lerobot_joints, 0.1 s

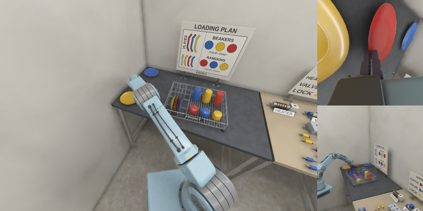R joints -30 69 -19 53 -12 30 -61, 818 247 43, 63 -6 -78, 77 -6 63, 5. Torso joints 542. Base. Camera 19 175 679, 67 -8 -73, -11 -99 0
{"j1.pos": -29.6, "j2.pos": 68.6, "j3.pos": -19.3, "j4.pos": 53.2, "j5.pos": -12.5, "j6.pos": 29.5, "j7.pos": -61.0, "grip.pos": 6, "t1.pos": 542.4, "forward.pos": 0.0, "left.pos": 0.0, "turn_left.pos": 0.0}

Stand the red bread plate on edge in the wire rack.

{"j1.pos": -28.3, "j2.pos": 66.3, "j3.pos": -17.8, "j4.pos": 51.5, "j5.pos": -12.2, "j6.pos": 32.8, "j7.pos": -61.9, "grip.pos": 0, "t1.pos": 542.2, "forward.pos": -0.1, "left.pos": -0.1, "turn_left.pos": 0.0}
